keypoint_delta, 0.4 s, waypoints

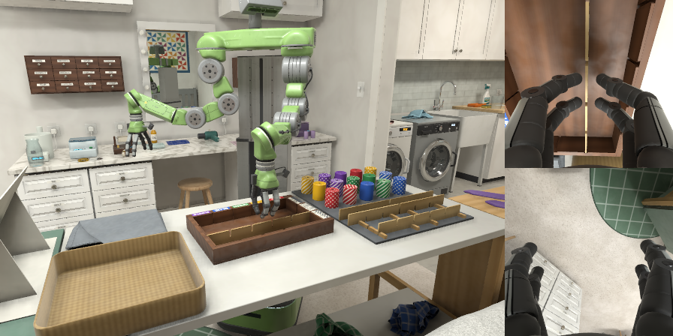R -563 363 1629, 0 100 0, -27 0 -96, 126, tips 18 -74 147, 18 74 147, -18 74 147, -18 -74 147. L 36 444 1037, -1 100 1, 45 1 -89, 17, tips 18 16 146, 18 -16 146, -18 -17 146, -18 17 146. Base. Camera 535, 0 27 96, 100 1 0

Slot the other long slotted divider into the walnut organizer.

R501500500499500500499499500t500500500i500500500m500500500r500500500 L585469509501501501502501501t500500500i500500500m500500500r500500500 B500500500
